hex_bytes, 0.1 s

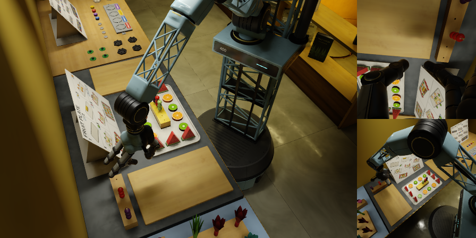R -138 958 649, 2 100 2, -91 2 -42, 32, tips 0 -29 176, 30 125 157, 0 27 179, -30 125 157. Base. Camera 1129, 0 75 66, 100 0 0

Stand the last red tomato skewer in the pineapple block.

89792780D80F7F080CC9D800800800800800800800800800800800800800800800
